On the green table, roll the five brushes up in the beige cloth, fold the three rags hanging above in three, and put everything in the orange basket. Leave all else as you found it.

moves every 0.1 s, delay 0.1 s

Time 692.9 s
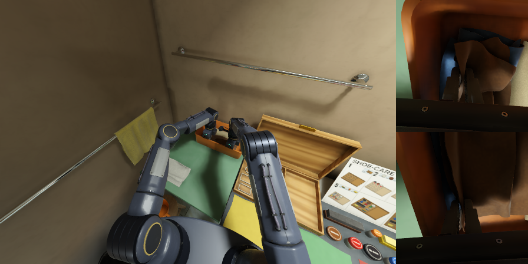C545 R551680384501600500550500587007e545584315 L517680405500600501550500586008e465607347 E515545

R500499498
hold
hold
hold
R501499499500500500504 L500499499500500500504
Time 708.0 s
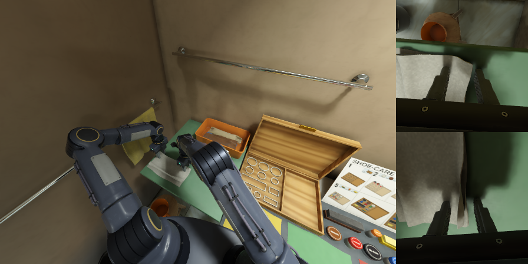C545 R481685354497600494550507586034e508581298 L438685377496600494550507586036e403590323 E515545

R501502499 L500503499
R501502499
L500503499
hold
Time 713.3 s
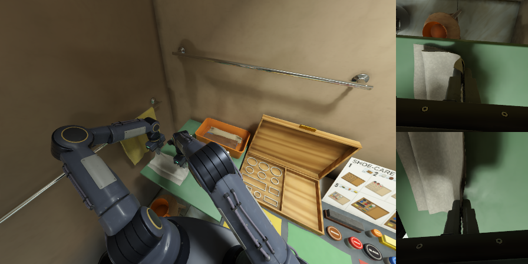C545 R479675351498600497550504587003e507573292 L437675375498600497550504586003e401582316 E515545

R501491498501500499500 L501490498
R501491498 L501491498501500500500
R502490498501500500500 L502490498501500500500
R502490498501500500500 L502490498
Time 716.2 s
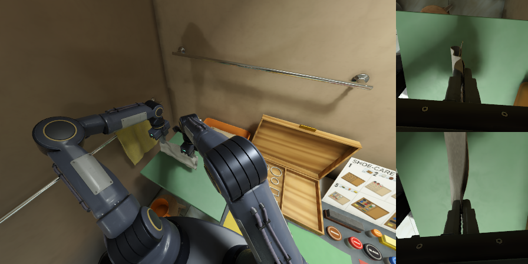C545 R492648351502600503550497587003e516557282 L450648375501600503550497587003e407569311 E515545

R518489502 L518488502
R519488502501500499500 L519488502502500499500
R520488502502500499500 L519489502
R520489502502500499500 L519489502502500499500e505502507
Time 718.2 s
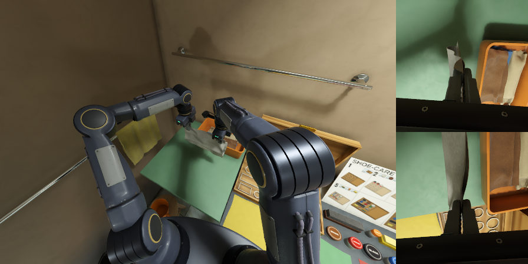C545 R528631361508599514549484586003e533548279 L486631385507599514549485586003e424568324 E515545

R516494506502500499500 L516495506502500499500
R516495506502500499500 L516495506502500499500
R516496507502500499500 L516495506502500499500
R516496507502500499500 L516495507502500499500e510507509
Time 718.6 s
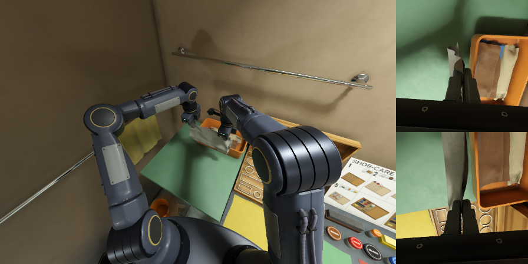C545 R535629364509598516549482585003e535547280 L493629388509598516549482585003e429569327 E515545

R516496507502500499500 L516496507502500499500
R513497506 L512497506502500499500
L506498502
hold
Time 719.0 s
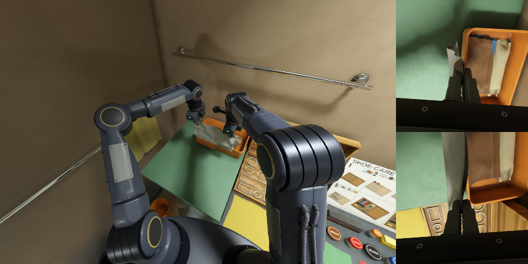C545 R541628367510598518549479585003e538548281 L499628391510598518549479585003e433571330 E515545

hold
hold
L501499499
hold
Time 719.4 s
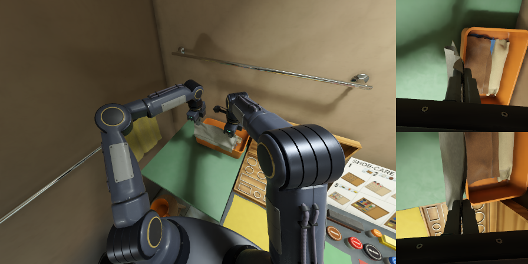C545 R541628368510598518549479585003e538548281 L499628391510598519549479585003e433571330 E515545

hold
hold
hold
hold
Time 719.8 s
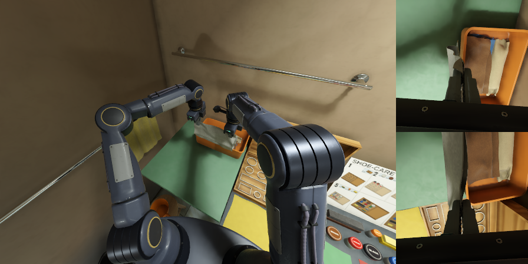C545 R541628368510598518549479585003e538548281 L499628391510598518549479585003e433571330 E515545

hold
hold
hold
hold
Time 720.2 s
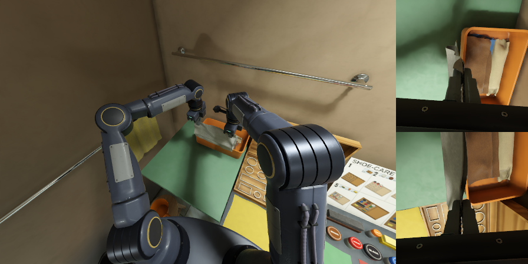C545 R541628368510598518549479585003e538548281 L499628391510598518549479585003e433571330 E515545

hold
hold
hold
hold
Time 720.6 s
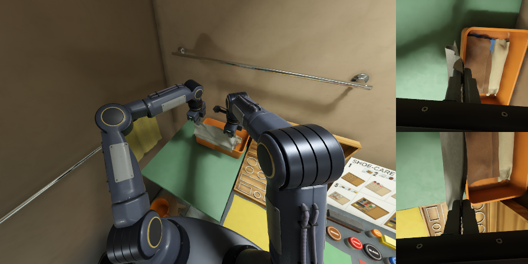C545 R541628368510598518549479585003e538548281 L499628391510598518549479585003e433571330 E515545

hold
hold
R506499506 L506500505500500500500
R511500512500500500500 L511500512499500500500
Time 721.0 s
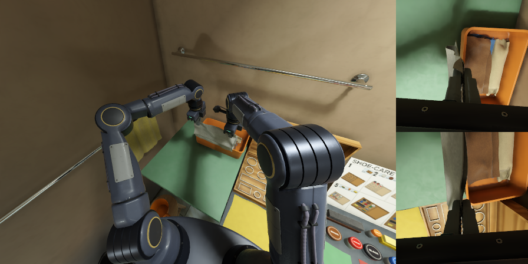C545 R541628368510598518549479585003e538548281 L499628391510598518549479585003e433571330 E515545

R514501516499500501500 L514500516499500501500
R513501515 L513500515
R511500513499500501500 L511500513500500501500
R509500511 L509500512
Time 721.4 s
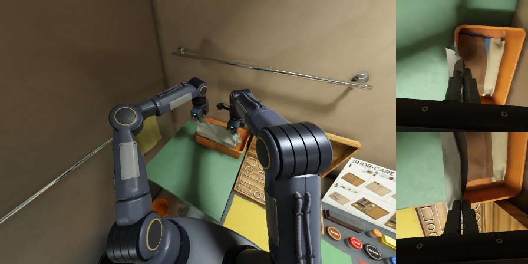C545 R546628374510598517549481585003e540551287 L504628397509598517549481585003e441575334 E515545

R509501510 L509500511499500500500
R508501509500500500500 L508501510
R507502508499500501500 L506502509499500501500
R506503508499500501500 L506503508
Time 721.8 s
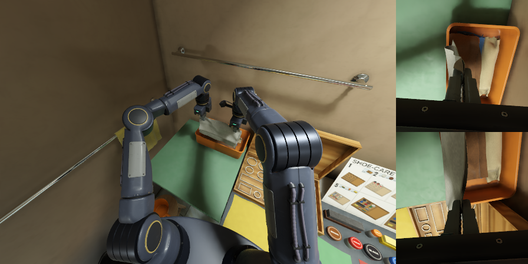C545 R549629379509598515549482585003e542555292 L508629403509598515549483585003e448578337 E515545

R506506508499500501500 L506505507499500501500
R505507507499500501500 L505507507499500501500
R504508506498500501500 L504509506499500501500
R503509505 L503509504499500501500
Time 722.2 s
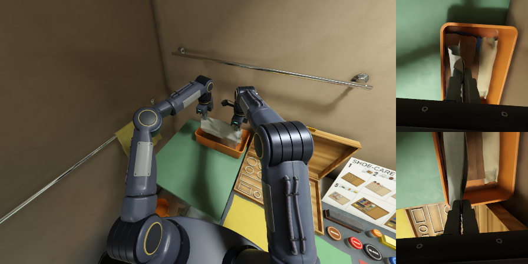C545 R552631383507599513549485586003e544559297 L510631407507599513549485586003e454582340 E515545

R503510503499500501500e499511510 L502509502
R502510501499500501500 L502510501499500501500
R501510500499500501500 L501511500
R500512499 L501512499498500501500
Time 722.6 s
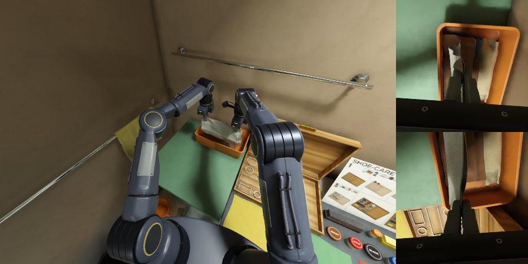C545 R553635384506599511549488586003e544563301 L511635408506599511550487586003e457585341 E515545

R500514498499500500500 L499513499
R500515498499500501500 L500515498
R500514498498500501500 L500514498499500501500
R500514498 L500513498
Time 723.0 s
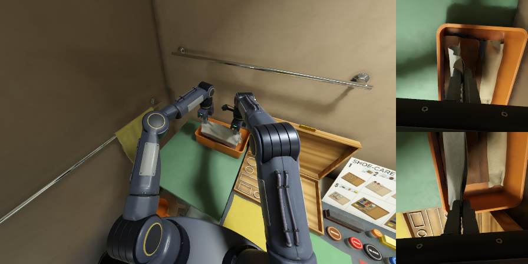C545 R553641384505599509550489586003e544565302 L511641408505599509550489586003e458587342 E515545

R500512498 L500511498499500500500
R499510497 L499511497
R498508496 L498509496e495507503
R498508496 L498508496
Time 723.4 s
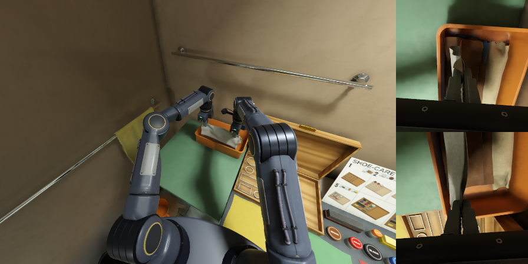C545 R552647384505600508550491586003e544566304 L511647408504600508550491586003e458589343 E515545

R499508497 L499508496
R500508497 L499508497
R501508499501500500500 L500508499501500500500
R502509501 L502508501502500499500
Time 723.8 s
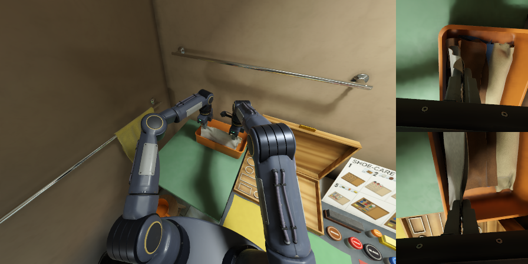C545 R552651383505600508550491586003e543567304 L510651407504600508550491586003e455591344 E515545

R503509503502500499500 L503508503502500499500
R504508505503500498500 L503507505502500499500
R504507505 L504507505502500499500
R504506506502500499500 L504507505503500498500
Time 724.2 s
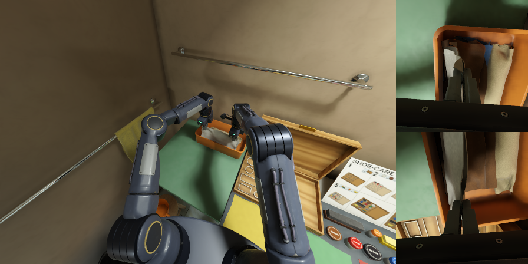C545 R553655385506599510549488586003e543568305 L511655409505599510550489586003e455593344 E515545

R504507505503500499500 L504507505503500498500
R504507504503500498500 L504506505503500498500
R504507504503500498500 L504506505503500499500
R503506505503500499500 L503507505503500499500
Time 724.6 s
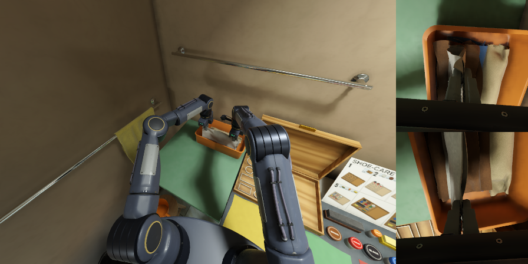C545 R554658387508599513549485586003e543570307 L513658411508599514549484585003e455595345 E515545

R504506505503500499500 L504507505503500498500
R504506505503500498500 L503506505503500498500
R504506505503500498500 L503505505503500499500
R503505505503500498500 L503505505503500499500
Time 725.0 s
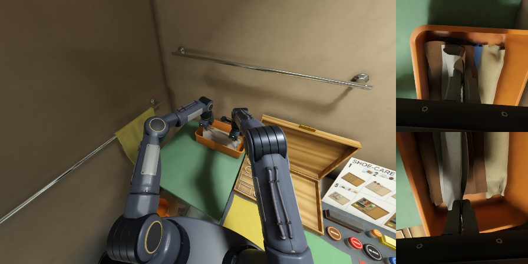C545 R556661390510598517549480585003e543572308 L514661414510598518549480585003e456597345 E515545

R503502503
L501500500
hold
hold
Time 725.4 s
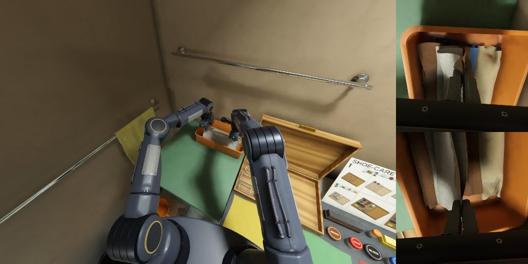C545 R557662392512597519549477584003e542573308 L515663416511597520549477584003e456597345 E515545

hold
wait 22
R502503502502500499500 L502502502501500499500
R504506505503500499500 L504506505503500498500
R505507506503500498500 L505507506504500498500
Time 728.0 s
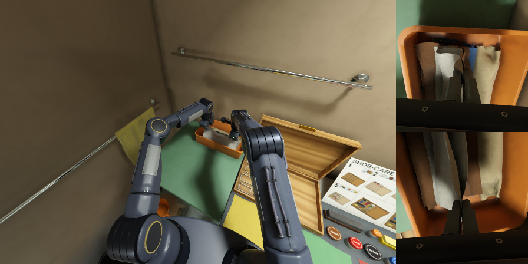C545 R557663393512597521548476584003e542574309 L515664417512597521549476584003e457598346 E515545

R505506507504500498500 L504506507504500498500
R504506506504500498500 L504505507504500498500
R505505506504500498500 L504505506504500498500
R504505506504500498500 L505505505503500498500
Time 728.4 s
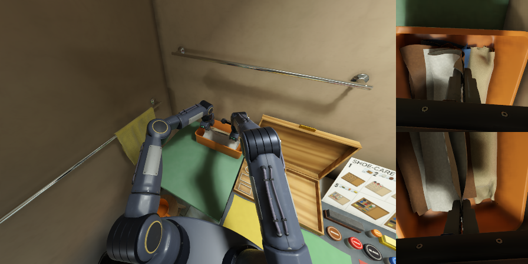C545 R559666396515596525548471583003e542576310 L517667420514596526548471583003e457600346 E515545

R504505506503500498500 L505506506503500498500
R504506506503500498500 L504505506504500498500
R505505505504500498500 L504504506504500498500
R504504505504500498500 L504504505504500498500
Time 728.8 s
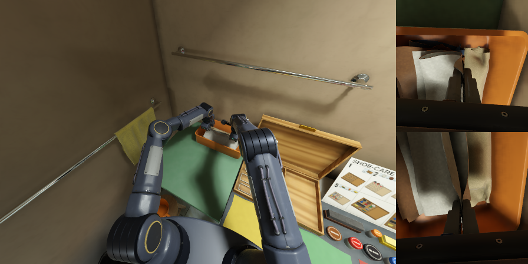C545 R561669399517594530547466581003e541578311 L519669423517594530547465581003e458602346 E515545

R503504505503500498500 L504505505503500498500
R504505505503500498500 L503505504503500498500
R504505505503500498500 L503504505503500498500e501510502
R504504504503500499500 L503503504503500498500
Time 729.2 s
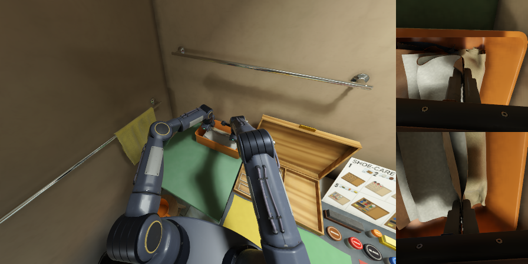C545 R562671401520592534546461580003e541580312 L520672425519592534546461580003e458604347 E515545

R503504504503500499500 L504504504503500498500
R504504504503500498500 L504504504503500499500
R504503505503500498500 L503504504503500499500
R503502505503500498500 L503503504503500498500
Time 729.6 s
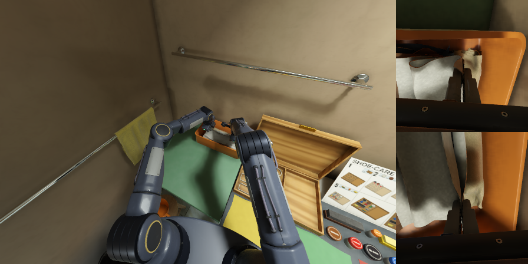C545 R564674404522590537545457578003e540582313 L522674428521590537545457578003e458607347 E515545

R503503504503500498500 L503503504503500498500
R502504503503500499500 L503503504503500498500
R503503503503500499500e496507502 L503502503503500498500
L502501501
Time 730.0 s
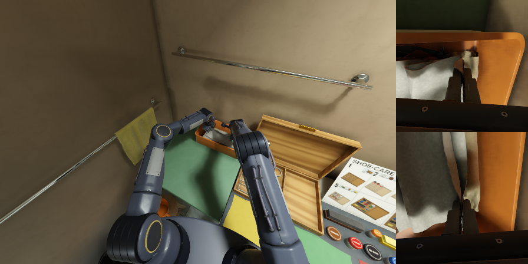C545 R565675406524588541544453576003e539584314 L523676430524588541544453576003e458608347 E515545

hold
L500499499501500500500
hold
hold
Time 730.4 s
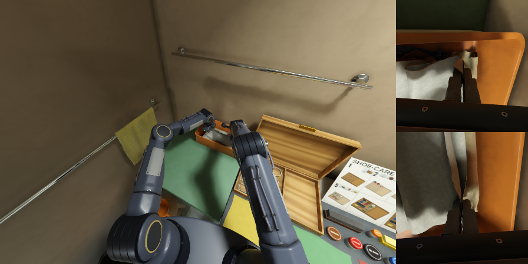C545 R565676406524588542544452576003e538585314 L523676430524587542544451576003e458609348 E515545

hold
hold
hold
L500498498
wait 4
R500499499501500500510 L500499499500500500510
R500499499501500500506 L500498499501500500506
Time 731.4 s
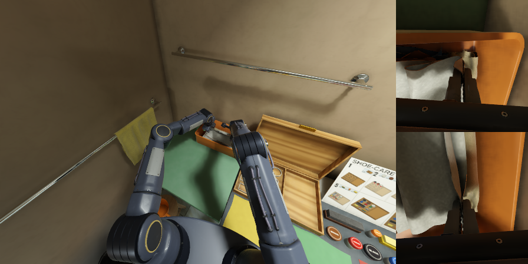C545 R565676406524588542544452576003e538585314 L523676430524587542544451576003e458608347 E515545

R501498499
R501497499501500499510 L501498499501500500510
L501498499
R500498500501500500510 L501497499500500499504
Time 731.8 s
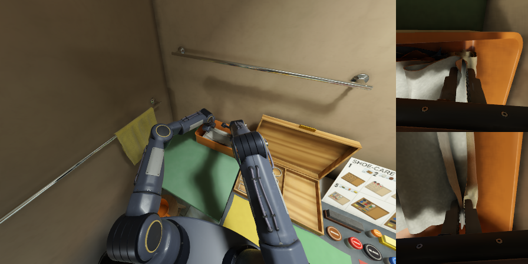C545 R565675406525587543543451575007e538585314 L523675430524587543544451575008e458608347 E515545

hold
R501498500 L500498500501500500500
R501497500501500499500 L501498501502500500500
R502497501502500498500 L502497501502500499500
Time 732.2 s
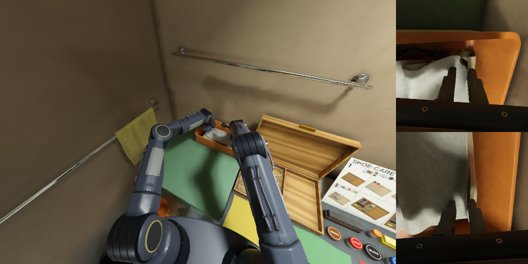C545 R566675407525587543544450575017e538585314 L524675431525587543544450575017e458608347 E515545

R502498503502500498500 L502497502502500498500
R503498503502500499500 L502497503502500499500
R503498503502500499500 L503498503502500499500
R503497503502500499500 L504498503502500499500
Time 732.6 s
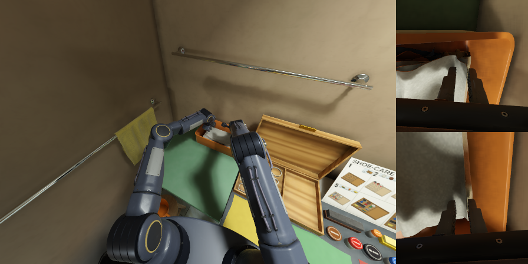C545 R567674408527585546542447574017e537585314 L524674432526585546543447573017e458608347 E515545

R502498503503500499500 L503498503502500499500
R503498503503500499500 L502498502503500499500
R503498503502500499500 L502497502503500499500
R503498503502500499500 L502497503502500499500
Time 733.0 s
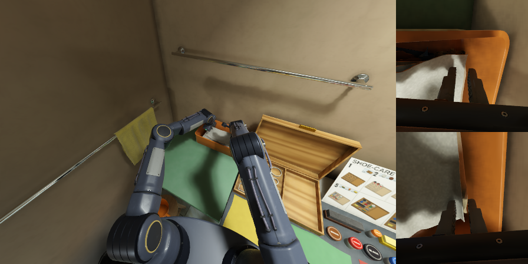C545 R567674410528583548541444572017e537586314 L526674434528583549542444572017e458609348 E515545

R503498503502500499500 L503498503502500499500
R502498502502500498500 L503499502502500498500
R501498501502500498500 L502498501502500498500
R500498500502500499500 L500497500502500499500
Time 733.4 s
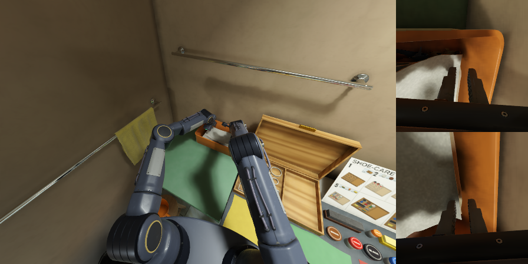C545 R568673412530581551540441570017e536587315 L527673436529581551540441570017e459609348 E515545

R501496499 L500495499
R501493498 L500492498
R500489497 L500489497
R499485497499500501500 L499486496
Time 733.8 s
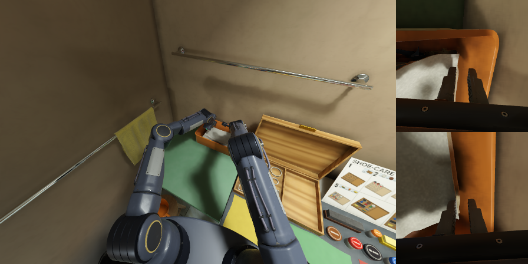C545 R569671412530580552540440569017e535586314 L527671436530580552540440569017e458608347 E515545

R498484496 L498485495499500501500
R498485495499500501505 L498484495499500501506
R497486494498500501500 L498486494498500501500
R497487493496500502511 L497487493496500502511
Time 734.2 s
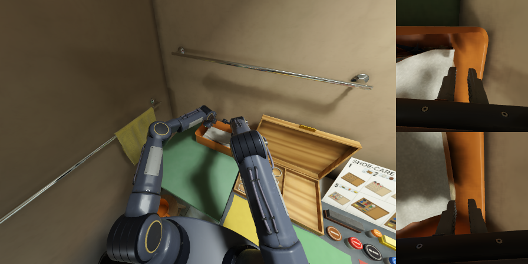C545 R568665411529581551541442570017e536582312 L526665434529581551541441570017e457604347 E515545

R496488492496500503500 L496487492495500503500
R496489491496500503516 L496488490495500503514
R495489489495500502500 L495488488496500503500e498496499
R493488487495500502506 L493488488496500503506
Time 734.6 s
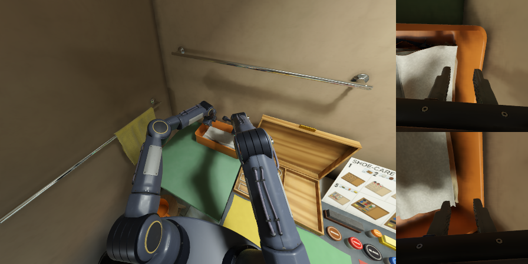C545 R566660407526586545543448574033e538577310 L524660431525586545543448574033e456600346 E515545

R493488486496500503500 L492488487495500502500
R493488486496500503505 L493488485495500502505
R492488485495500503500 L492488484496500503500
R492489485495500502500 L492490485496500503500
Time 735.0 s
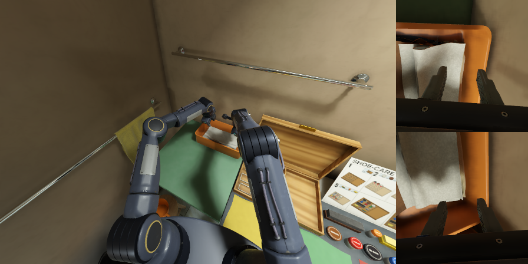C545 R563655402523589540544454577044e539573307 L521656426523589539545454577044e454597345 E515545

R495493490 L495493490
R498497495499500501500
hold
hold
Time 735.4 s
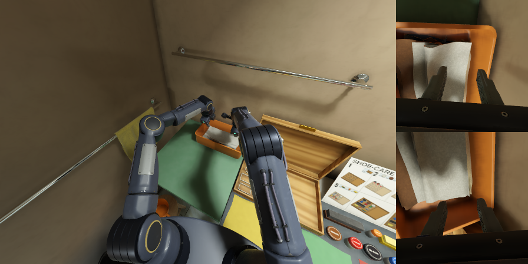C545 R561653399521591536545458579044e539570305 L519653423521590537545457578044e453594344 E515545

R495494489498500501509 L493494490497500502509
R490489479496500502518 L486489481495500503518
R487486473495500503500e496485487 L483486477495500503500
R487488473494500504524e497487488 L483488478495500503527
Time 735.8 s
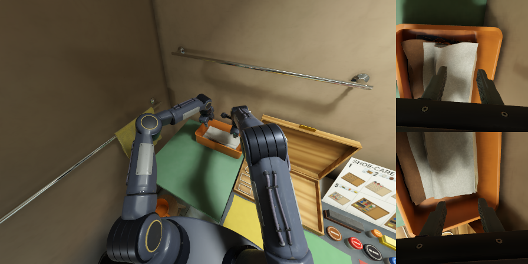C545 R558651394519592533546462580054e538566303 L515651418518593533546462580051e450591343 E515545

R487490475494500504500 L484489478494500503500
R489490475494500503509 L484489479494500503509
R488490473494500503500 L483490478494500504500
R488491474495500503504 L482491478494500504504
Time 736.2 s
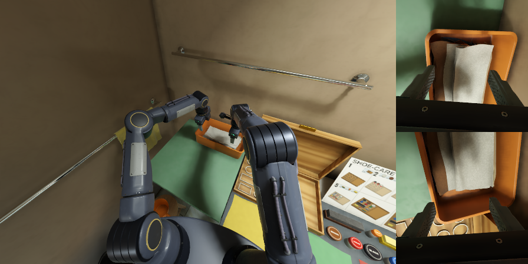C545 R553646383515596525548471583080e537560297 L508646409514596525548471583080e444585340 E515545

R488492474495500503500 L482492478495500503500e485493494
R489492474495500503504 L482492478496500502504
R489493474496500502500 L482493479496500502500
R489493473496500502505 L481492478495500503504
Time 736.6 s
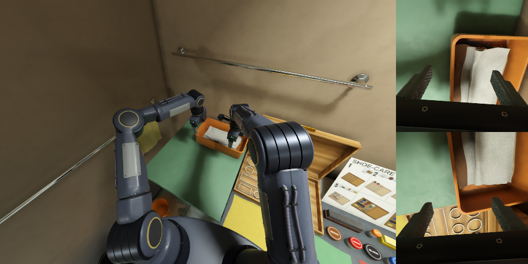C545 R548643373510598518549479585088e538554291 L501643401510598519549479585088e438581337 E515545

R489493473496500503500 L481492478495500503500
R490493473495500503504 L481493479496500503505
R490493473495500502500e498492487 L481494479496500502500
R490494473496500502504e498492486 L480494478496500502504
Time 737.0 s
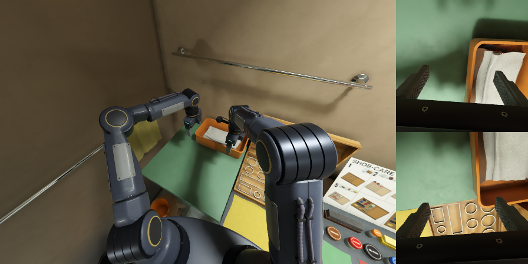C545 R543641362507599512549486586097e538549284 L492641392506599513550486586097e432576333 E515545

R490495473496500502500e500492486 L479494478496500502500
R490494473496500503505e503492486 L480494478496500503504
R491495473496500503500 L480495479495500503500
R491496473496500503504 L479496479495500503505
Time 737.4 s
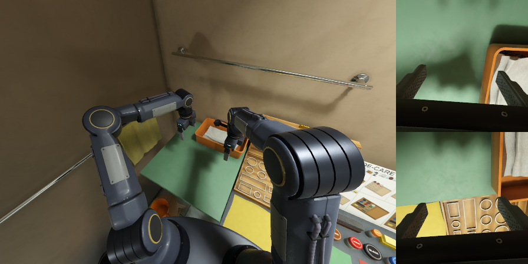C545 R539638351503600506550493587106e538545277 L484638383503600507550493586105e425572327 E515545

R490497473496500502500 L479496480496500502500
R491497474496500502500 L480497480496500502500e487495488
R495498483497500501500 L488498487e492499494
R499499493 L496499494
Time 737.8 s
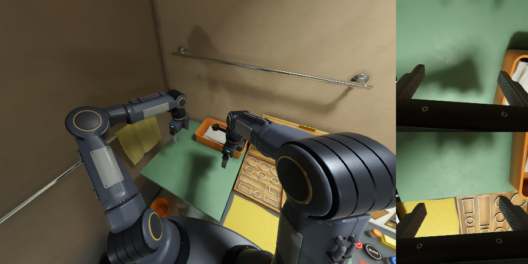C545 R535637340500600501550499587110e540542271 L475637376500600501550499587110e420568321 E515545

hold
hold
hold
hold
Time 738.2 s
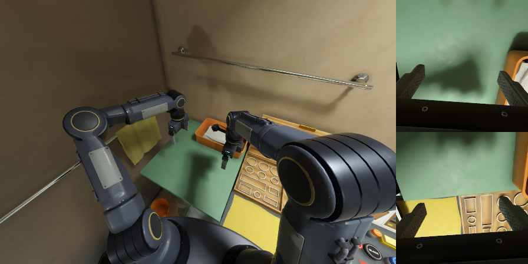C545 R535637340501600500550500587110e540542270 L475637375500600500550500587110e419568320 E515545

hold
hold
hold
hold
